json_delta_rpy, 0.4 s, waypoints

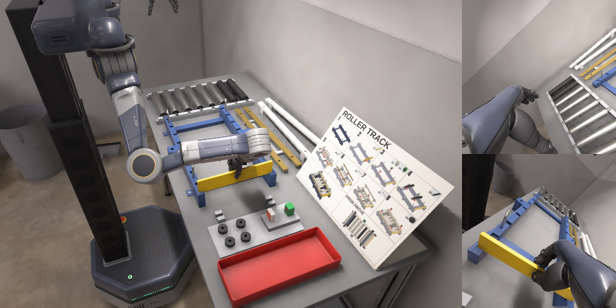R 377 -369 93, -2 3 -100, 2 100 3, 3, tips 15 39 124, 24 56 126, 6 57 124, -10 43 56, -22 42 51. L 332 388 439, 0 0 -100, -100 0 0, 96, tips 15 12 123, 21 -106 124, 4 -106 125, -13 -107 122, -28 -104 102. Base. Camera 81 -1111 794, 28 74 -61, 93 -36 -1

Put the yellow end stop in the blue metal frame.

{"right": {"position": {"x": 0.3, "y": -4.1, "z": 0.0}, "rotation": {"roll": 0.1, "pitch": 0.1, "yaw": 0.0}, "grip": 0.00, "thumb": {"thumb_x": 4.6, "thumb_y": 21.6, "thumb_z": -9.0}, "index": {"index_x": -2.7, "index_y": -12.0, "index_z": -4.6}, "middle": {"middle_x": -0.2, "middle_y": -8.2, "middle_z": -3.6}, "ring": {"ring_x": -0.1, "ring_y": -0.1, "ring_z": 0.1}, "little": {"little_x": 0.6, "little_y": -0.4, "little_z": 0.3}}, "left": {"position": {"x": -0.5, "y": 0.3, "z": 0.0}, "rotation": {"roll": 0.0, "pitch": -0.1, "yaw": 0.0}}, "base": {"forward": -0.1, "left": 0.0, "turn_left": 0.0}}
